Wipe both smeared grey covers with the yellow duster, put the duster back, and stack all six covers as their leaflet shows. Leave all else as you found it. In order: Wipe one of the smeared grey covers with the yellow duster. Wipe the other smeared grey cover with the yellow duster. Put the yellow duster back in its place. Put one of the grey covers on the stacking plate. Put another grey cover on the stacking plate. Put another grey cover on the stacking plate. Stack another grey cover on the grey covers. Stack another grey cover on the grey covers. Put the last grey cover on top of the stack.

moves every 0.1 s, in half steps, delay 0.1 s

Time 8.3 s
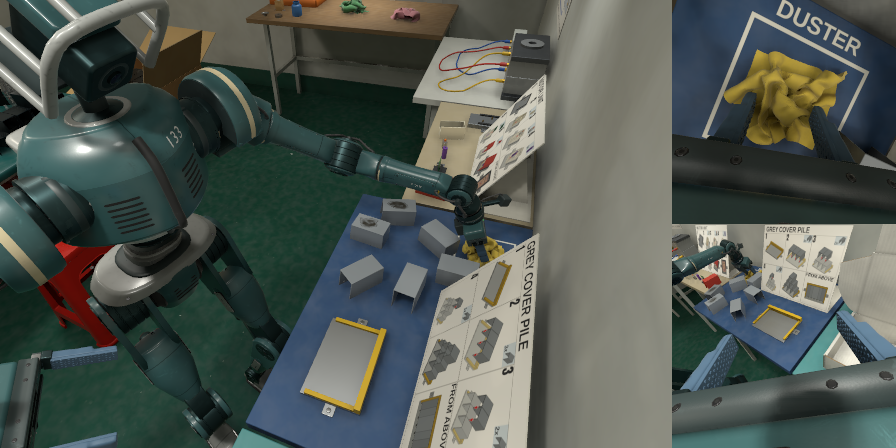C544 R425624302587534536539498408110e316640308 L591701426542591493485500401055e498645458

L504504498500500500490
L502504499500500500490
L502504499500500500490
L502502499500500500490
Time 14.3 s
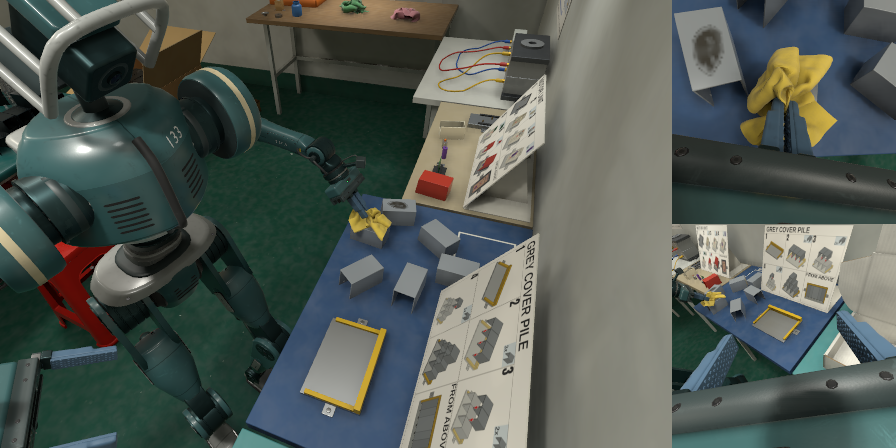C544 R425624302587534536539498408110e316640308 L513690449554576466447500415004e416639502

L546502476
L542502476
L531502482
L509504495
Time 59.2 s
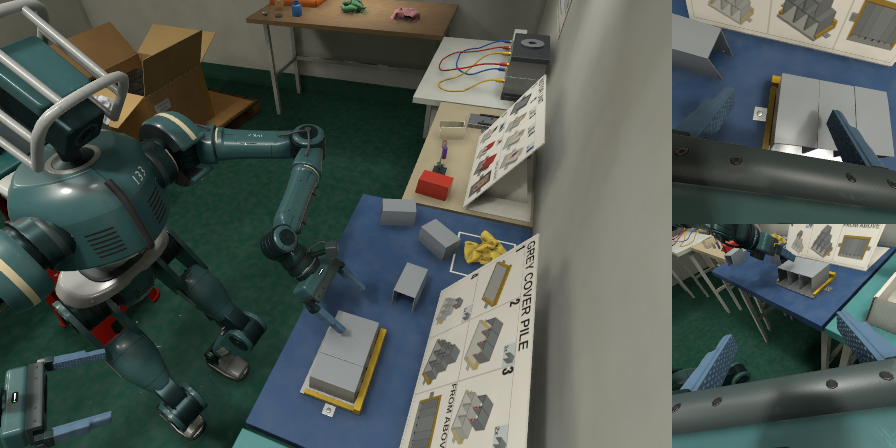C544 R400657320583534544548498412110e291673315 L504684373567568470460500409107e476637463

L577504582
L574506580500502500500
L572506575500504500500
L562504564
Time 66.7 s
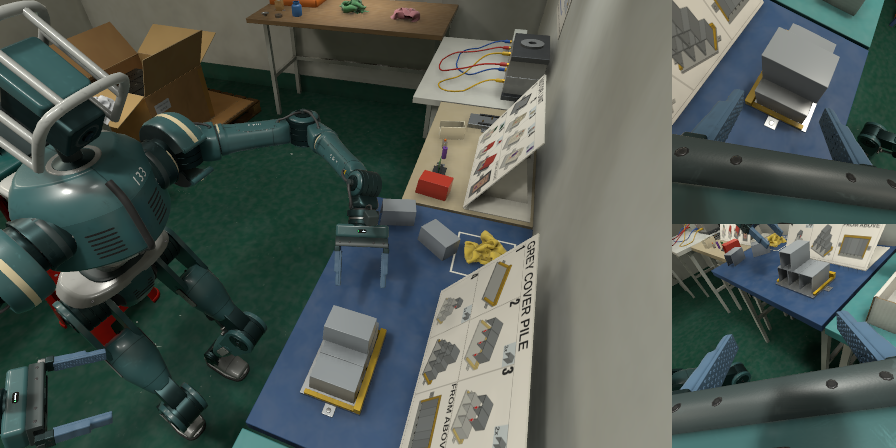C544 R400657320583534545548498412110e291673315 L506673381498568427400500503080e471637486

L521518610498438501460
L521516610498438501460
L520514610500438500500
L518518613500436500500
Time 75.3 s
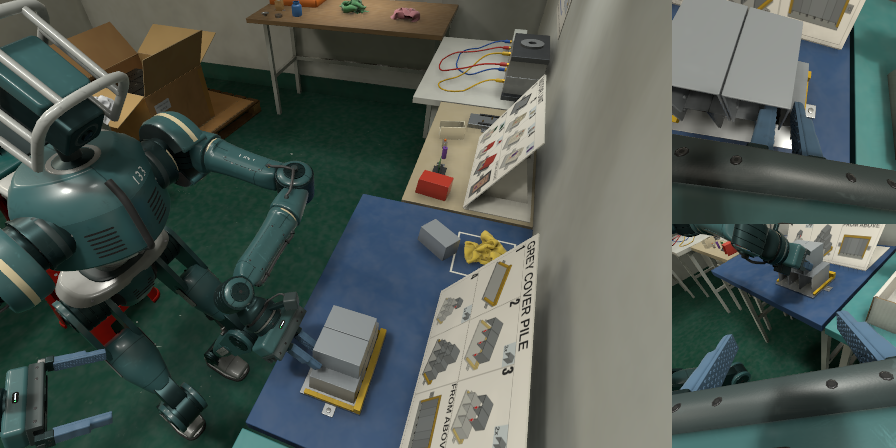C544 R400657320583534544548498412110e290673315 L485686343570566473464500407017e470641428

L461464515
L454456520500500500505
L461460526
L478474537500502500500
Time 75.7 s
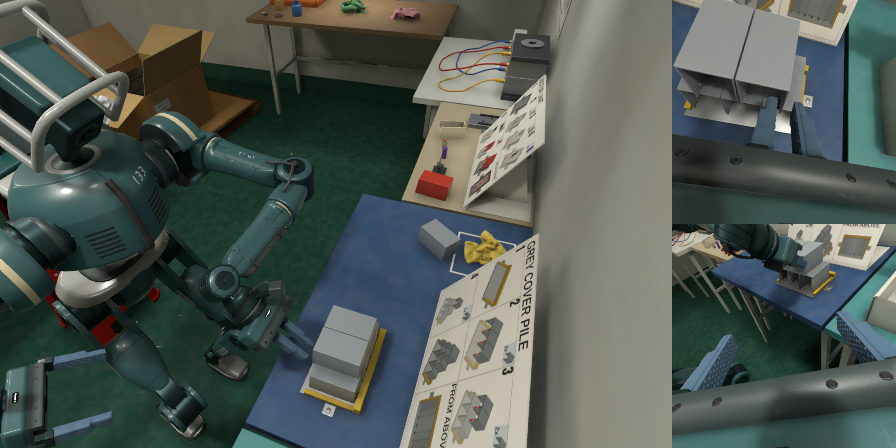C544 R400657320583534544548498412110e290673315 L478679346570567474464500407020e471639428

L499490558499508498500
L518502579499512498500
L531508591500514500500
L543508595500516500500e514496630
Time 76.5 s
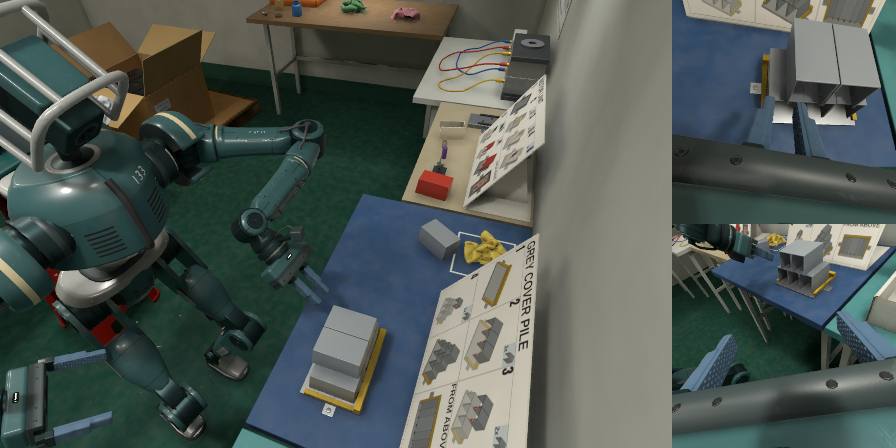C544 R400658320583534544548498412110e290673315 L487678377565565462450500414022e476636468

L565508589500516500500e455494627
L564508587500516500500
L564508587499514498500
L564508587499514498500
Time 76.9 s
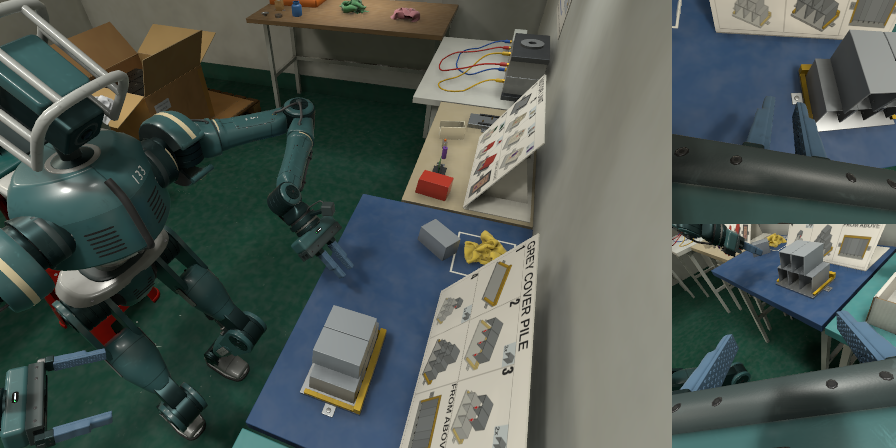C544 R400657320583534544548498412110e290673315 L500680395561565454440500420022e467635495

L566508586500514500500
L567508583500516500500
L569508583500516500500
L570508580499516498500
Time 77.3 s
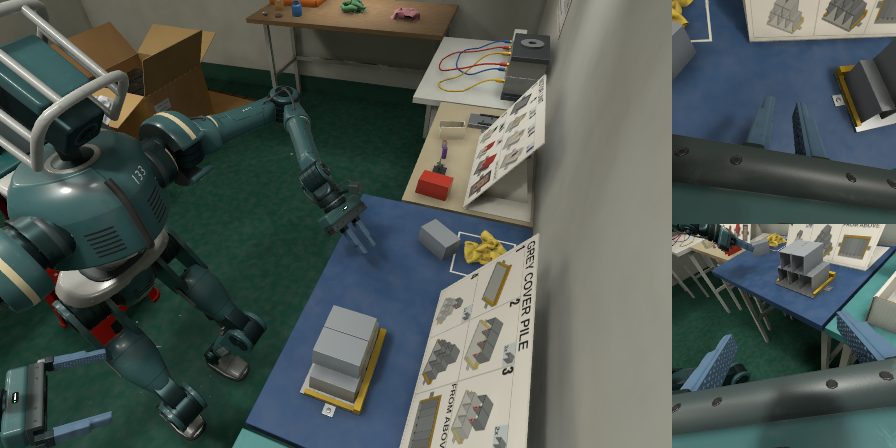C544 R400657320583534544548498412110e290673315 L514681413556564447432500427022e455634511

L572508579499516498500
L574508579500514500500
L572508579500514500500
L568508574499516498500
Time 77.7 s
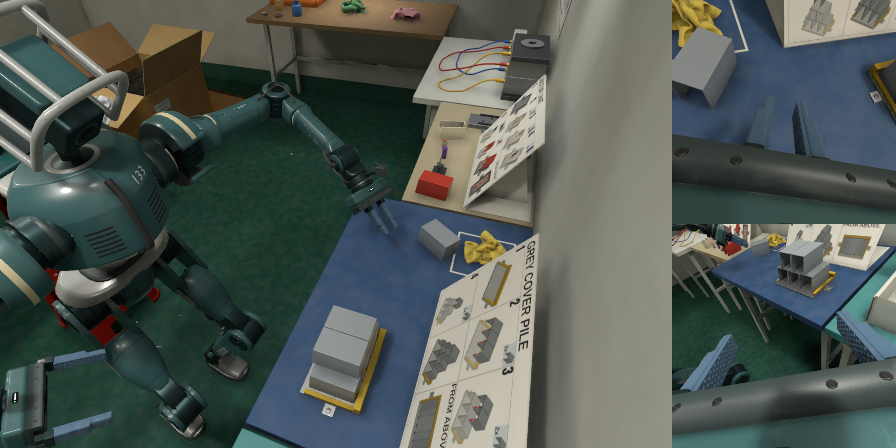C544 R400657320583534544548498412110e290673315 L529683430550563441425499434022e450634515

L564506570499516498500
L557504557499512498500
L540504542499508498500
L522504524500506500500
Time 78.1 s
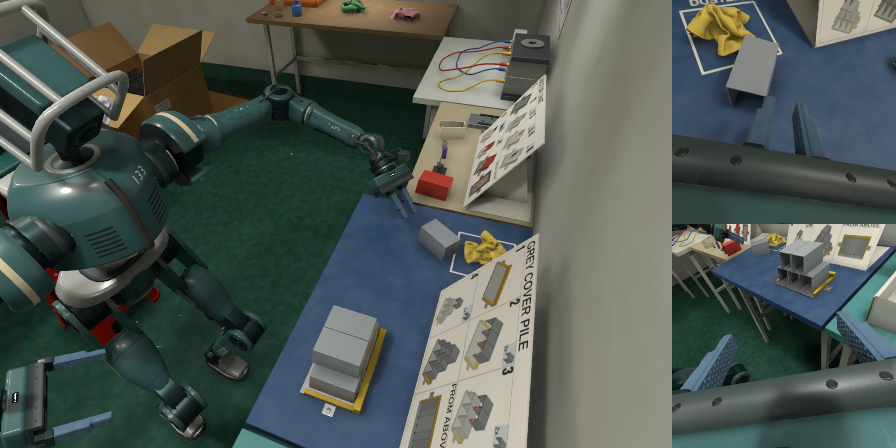C544 R400657320583534544548498412110e290673315 L543684445545562436418500442022e452635513

hold
L503500501
hold
hold
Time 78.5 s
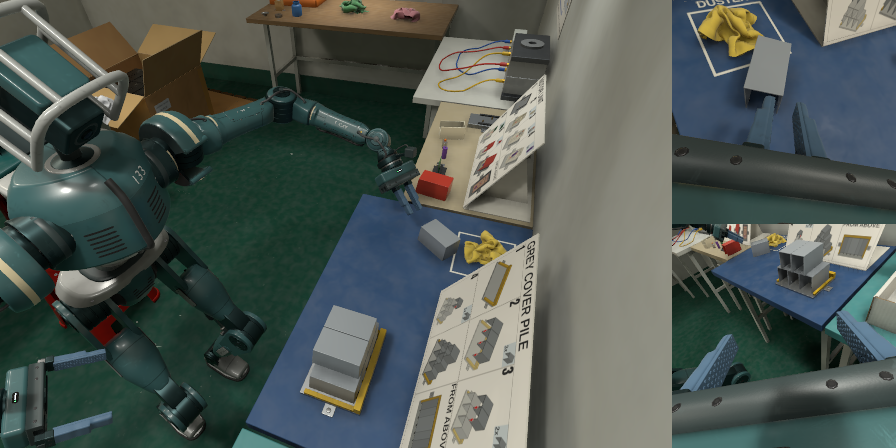C544 R400657320583534544548498412110e290673315 L546684448543562435417499444022e454636512

L503514497
L506530493499500498500
L509548486e517508483
L515556479
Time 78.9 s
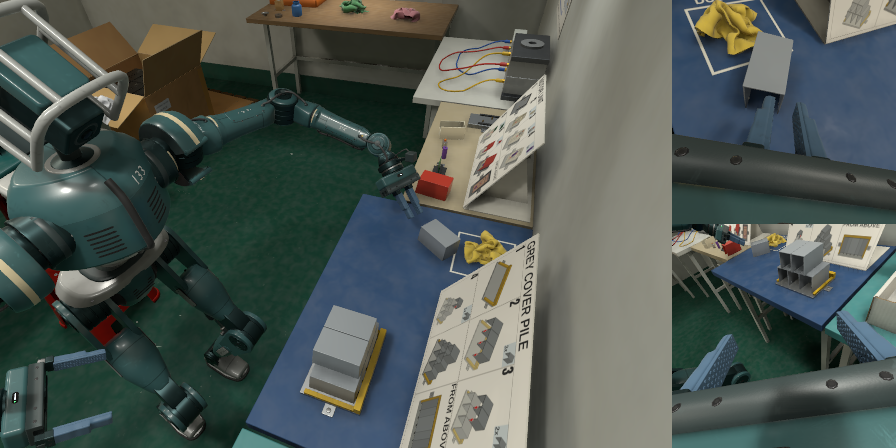C544 R400657320583534544548498412110e290673315 L547688448544562435417500444022e455637511

L520550469
L523544465
L522532468
L517524476499498498478
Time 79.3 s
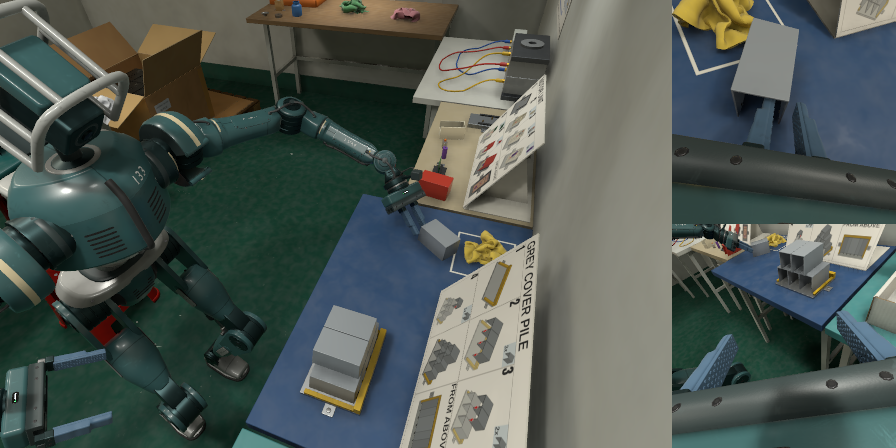C544 R400657320583534544548498412110e290673315 L551699441544562435417500445022e460640504

L509512486
L504506494500500500500
hold
hold
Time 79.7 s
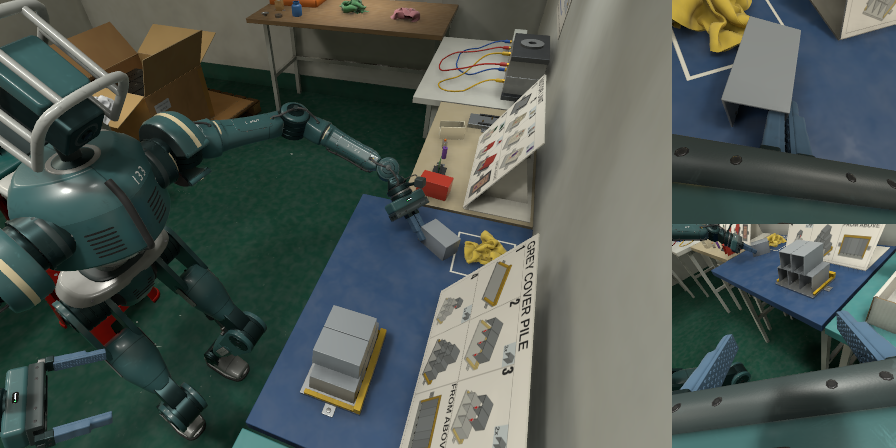C544 R400657320583534544548498412110e290673315 L553701438544561435417500444002e463642500

hold
L500488500
L497474499
L494464491500498500500
L486464482500496500500
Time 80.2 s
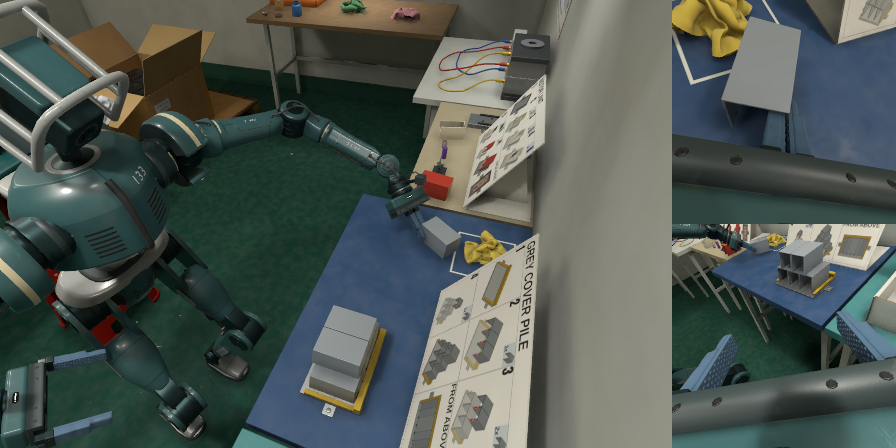C544 R400657320583534544548498412110e290673315 L553698438544561435417500444002e462641501

L472466462500494500500
L460468442500490500500
L455470434500488500500
Re502500499 L456470438499488498500e502454499
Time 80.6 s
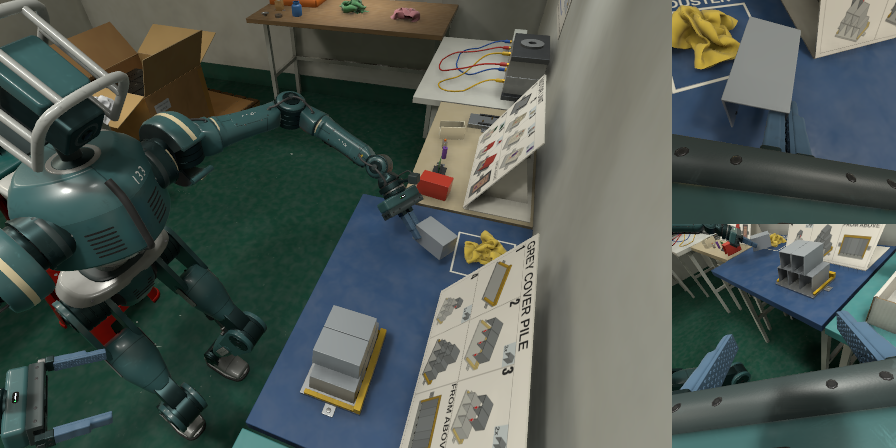C544 R400657320583534544548498412110e290673315 L546691429548562438421500439002e461636504

L455472440500488500500e502454495
L455472440500488500500e505472491
L457474439500488500500e504492494
L454470437498486501500
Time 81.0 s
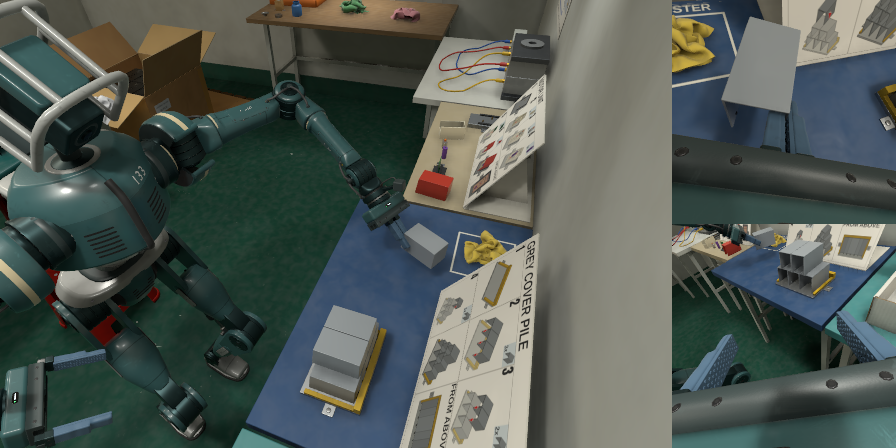C544 R400657320583534544548498412110e291673315 L537685416553562442426501433002e462628503

L448466428498484501500
L445460420497484499500
L442462417499484498500e527490455
L440464418500482500500e531484443
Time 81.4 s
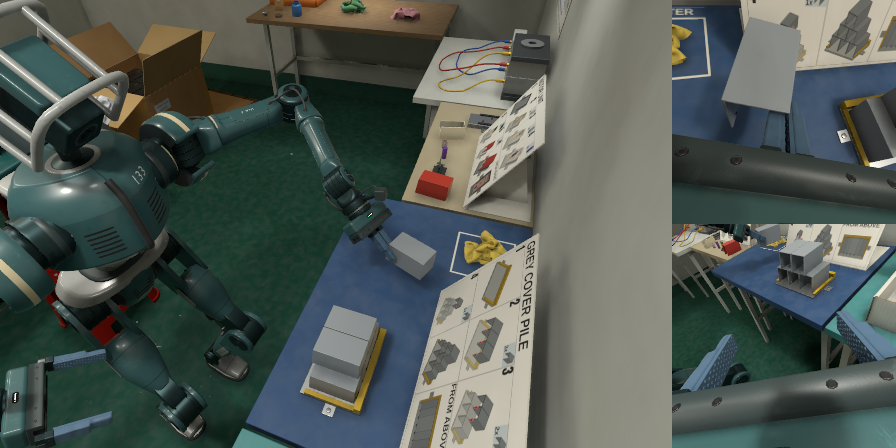C544 R400657320583534544548498412110e290673315 L525678401559561448434500425002e465628498

L439466416498482501500e534482427
L438470417498484501500e532484417
L438470417498484501500e529482409
L435474416500484500500e525478394
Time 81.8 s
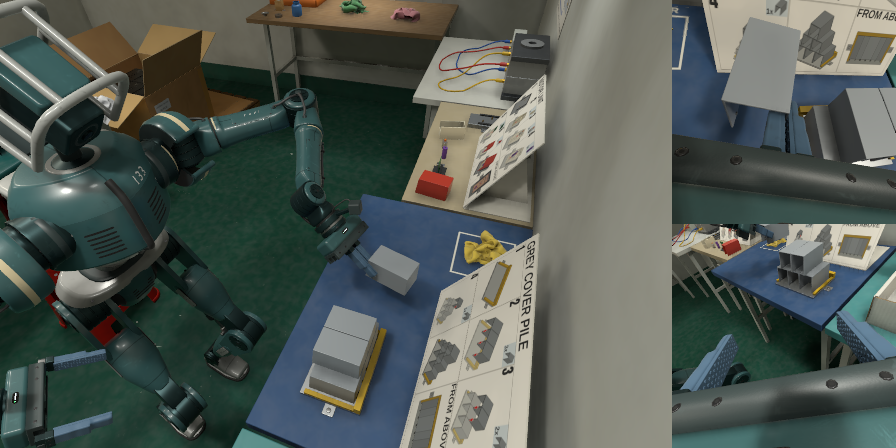C544 R400657320583534544548498412110e290673315 L512671383565562455443500418002e471624484

L436476413500484500500e518472386
L437480415500484500500e508474379
L437482415500482500500e500478380
L438482419500484500500e491486383
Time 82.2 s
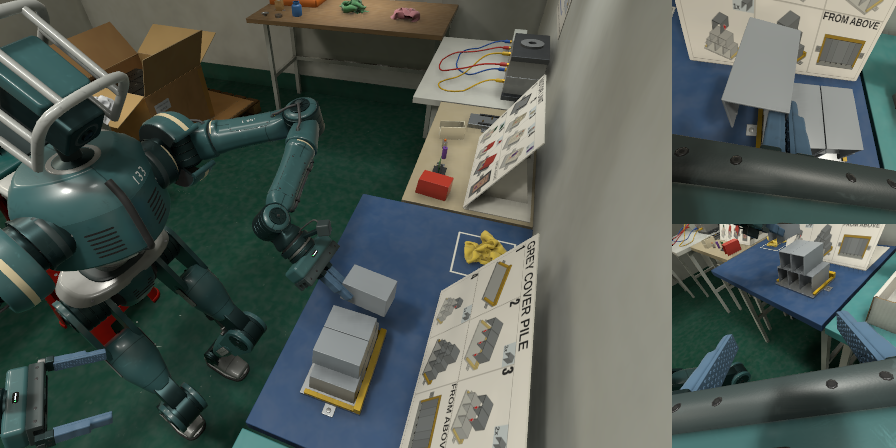C544 R400657320583534544548498412110e291673315 L499667366570562464454500411002e475619460

L440482423500486500500e482488389
L450486438498488501500
L466492457498492501500
L482498477500496500500
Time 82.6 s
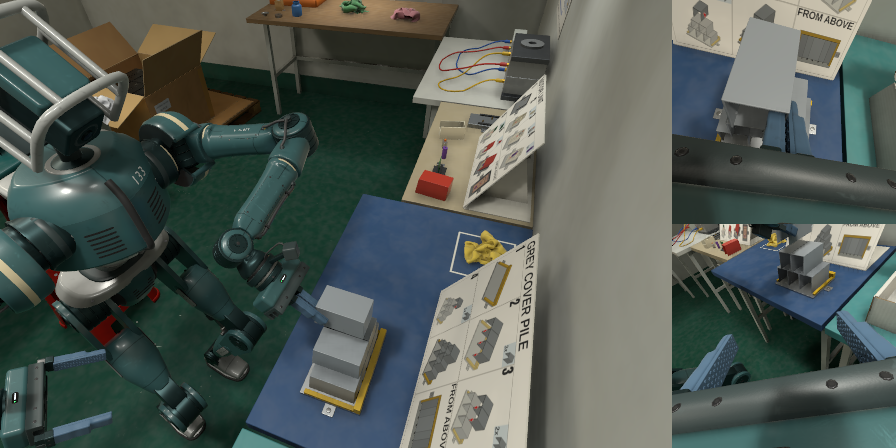C544 R400657320583534544548498412110e291673315 L488663351573562471464500407002e473617438

hold
hold
hold
hold
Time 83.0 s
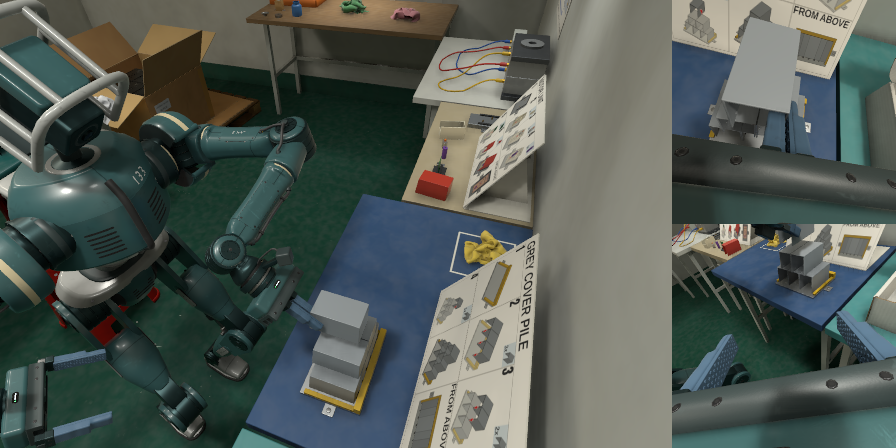C544 R400657320583534544548498412110e291673315 L487663349574562472465500406002e471617434

L502508499
L504518500
L506528500
L508532499498498501500
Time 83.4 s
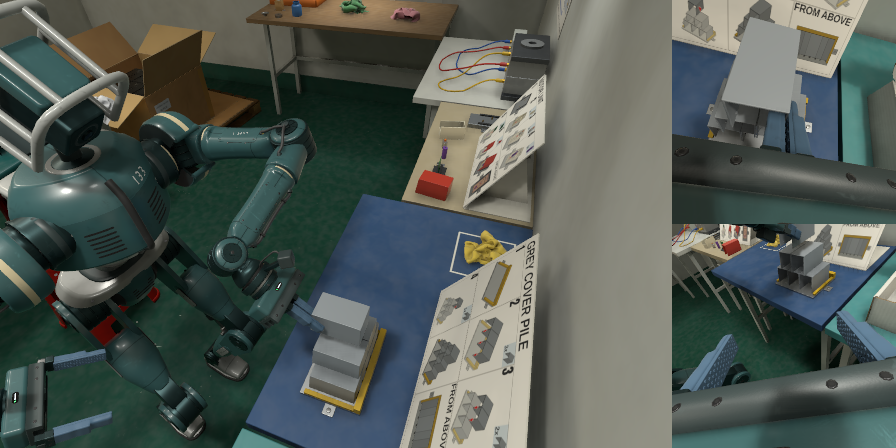C544 R400657320583534544548498412110e291673315 L487666349574562472464500407002e471618434

L507528497
L506522498500500500500
hold
L502504499
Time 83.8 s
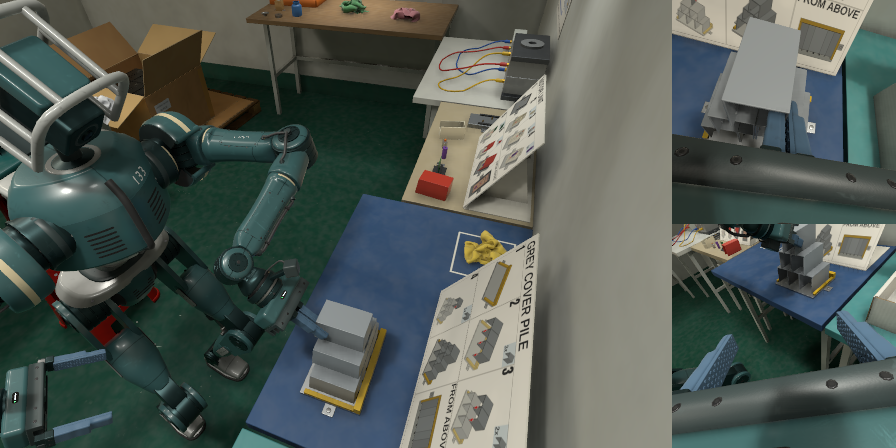C544 R400657320583534544548498412110e291673315 L489671349574562472465500406002e472621433

hold
hold
L500500500
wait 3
L500500500500500500515
hold
hold
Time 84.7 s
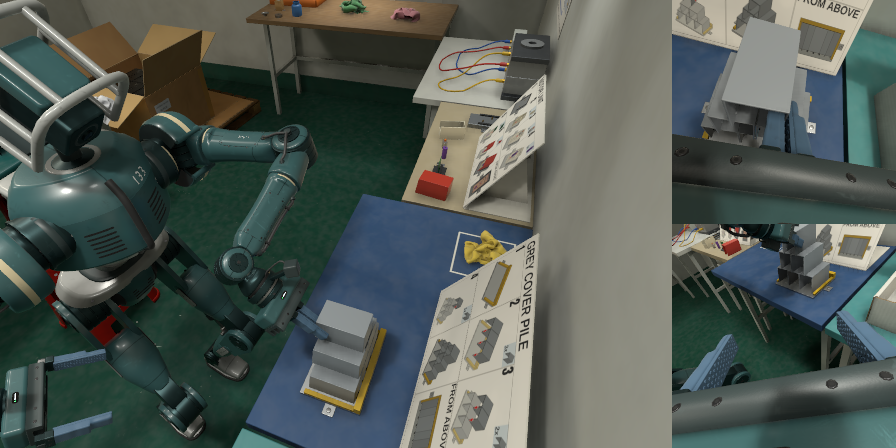C544 R400657320583534544548498412110e291673315 L489671349574562472465500406007e472621433

hold
hold
L494496502
L485490506
L472478511
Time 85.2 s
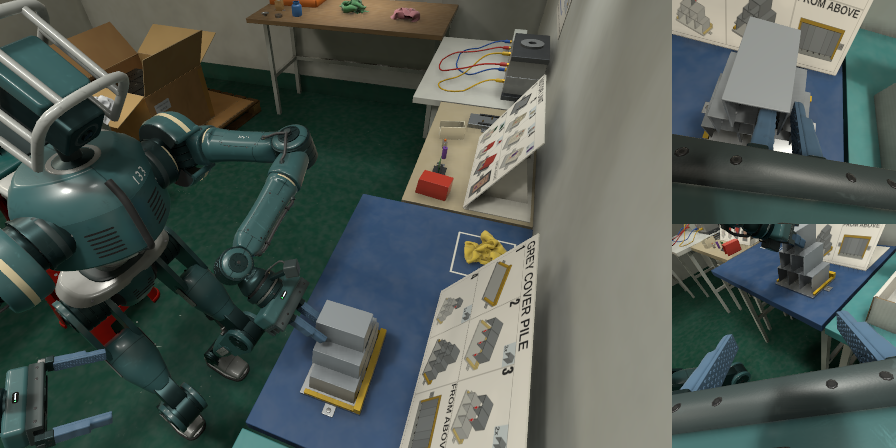C544 R400657320583534544548498412110e291673315 L488670349574562472465500406017e472621433

L459466516500500500540
L452460521500500500540
L453462527500500500540
L457474543501500502540
